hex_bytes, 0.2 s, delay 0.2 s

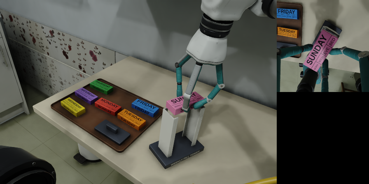R 143 345 455, -7 99 11, 49 13 -86, 36, tips 0 -33 199, 14 15 197, -14 15 197. Camera 1337, 2 57 82, 100 -4 0

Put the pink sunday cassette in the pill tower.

7FF80484A800800800E0D800800800800800800800800800
